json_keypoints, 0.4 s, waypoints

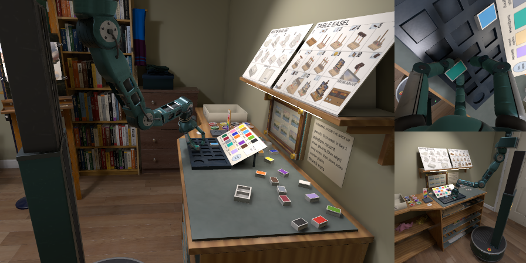R 519 224 870, 40 -18 -90, 17 -95 27, 34, tips 0 -22 152, 26 15 152, -21 12 154. Base. Camera 45 -893 1361, 37 87 -32, 92 -38 3
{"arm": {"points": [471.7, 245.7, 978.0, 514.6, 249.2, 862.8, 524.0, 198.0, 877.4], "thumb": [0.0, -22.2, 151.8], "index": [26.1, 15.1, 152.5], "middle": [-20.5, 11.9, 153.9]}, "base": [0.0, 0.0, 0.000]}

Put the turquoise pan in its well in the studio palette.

{"arm": {"points": [471.7, 245.6, 978.2, 513.7, 253.7, 861.6, 524.8, 193.2, 878.9], "thumb": [0.0, -29.4, 151.2], "index": [26.5, 14.7, 152.4], "middle": [-25.1, 14.4, 153.9]}}
